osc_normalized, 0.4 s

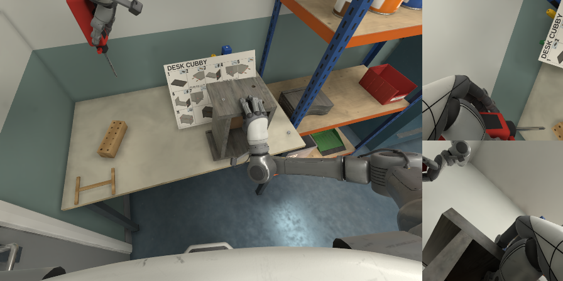R 586 -158 1100, 99 10 2, -2 0 100, 11, tips 15 31 134, 25 58 135, 1 58 133, -12 57 132. L 663 240 1304, 1 53 -85, -100 5 2, 35, tips 14 -24 134, 25 -76 136, 7 -76 135, -11 -75 131. Base. Head -5 56. Camera 125 -4 1573, 56 -5 -83, -9 -100 0

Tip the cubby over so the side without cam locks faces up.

[-0.002, 0.008, 0.039, -0.003, -0.017, 0.012, 1.00, -0.006, 0.002, 0.003, 0.000, 0.000, 0.000, 0.000, 0.002, 0.009, -0.002, -0.009, -0.005, 0.004, -0.003, -0.001, 0.000, 0.000, 0.000, 0.61, 0.000, 0.000, 0.000, 0.000, 0.000, 0.000, 0.000, 0.000, 0.000, 0.000, 0.000, 0.000, 0.000, 0.000, 0.000, 0.000, 0.000]
